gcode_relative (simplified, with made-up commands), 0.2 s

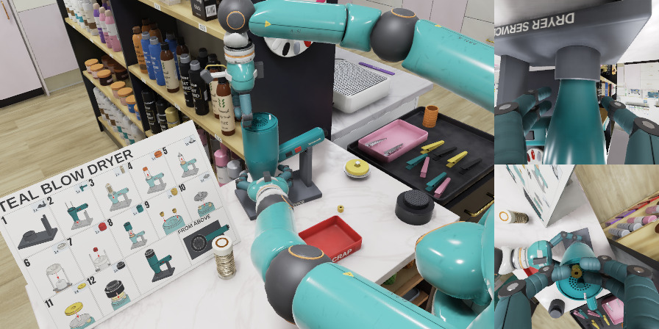R 596 -291 248, 1 0 -100, 58 -82 0, 13, tips 0 -16 129, 12 12 129, -12 17 131. L 571 -312 85, 50 -80 -34, 85 53 1, 74, tips 0 46 145, 12 -45 146, -12 -46 147. Base. Camera 197 410 735, 40 -69 -60, -89 -45 -8

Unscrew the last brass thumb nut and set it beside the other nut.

T1 G91 G1 X0.6 Y-1.6 Z0.9 A0.0 B0.4 C-22.7 S14.7
T1 M100 (middle) 0.0 -0.5 -1.0
T2 G91 G1 X0.0 Y0.0 Z0.0 A0.0 B0.0 C0.0 S74.5
